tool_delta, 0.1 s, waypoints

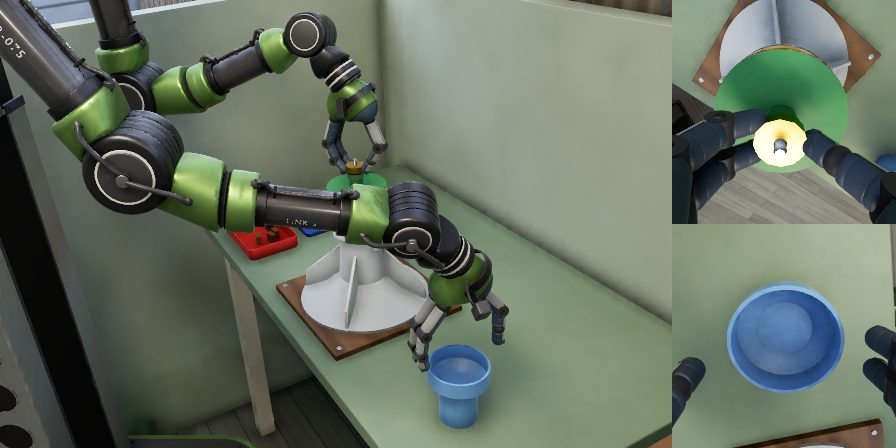R 128 626 764, 0 100 0, -95 0 -30, 105, tips 0 -62 145, 12 60 147, -12 60 147. L -3 469 1087, -1 100 0, 86 1 -51, 22, tips 0 19 143, 12 -20 146, -12 -20 146. Base. Camera 759, -4 47 88, 100 8 0

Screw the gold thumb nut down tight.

R501500500500501499499t500501500i500500500m500499500 L500500499500500498497t500501500i500499500m500499500 B500500500
